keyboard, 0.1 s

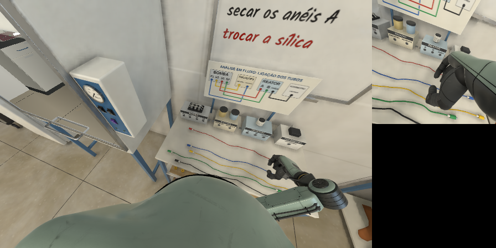R 439 668 221, -26 96 14, 48 0 88, 13, tips 22 33 129, 24 79 130, 8 52 90, -13 48 80. Base. Camera 821, 0 79 62, 100 0 0

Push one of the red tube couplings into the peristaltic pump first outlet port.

> f8 x1
